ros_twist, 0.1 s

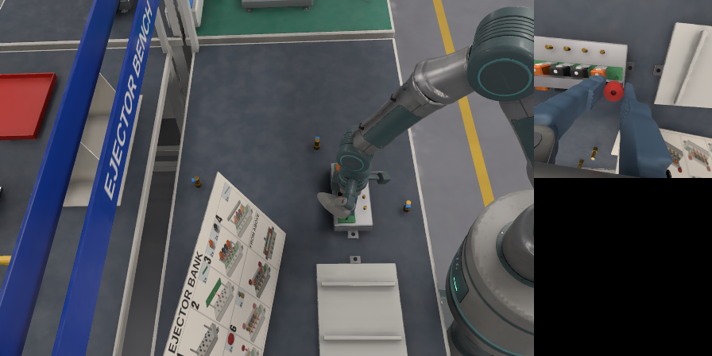R 451 -80 111, 0 0 -100, 5 100 0, 28. Base. Camera 469 581 1227, 15 -54 -83, -98 -18 -6

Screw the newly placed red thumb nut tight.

twist: {linear: {x: 0.027, y: -0.015, z: 0.000}, angular: {x: 0.02, y: 0.03, z: -2.13}}
gripper: {position: 0.018}
cmd_vel: {linear: {x: 0.000, y: 0.000}, angular: {z: 0.00}}
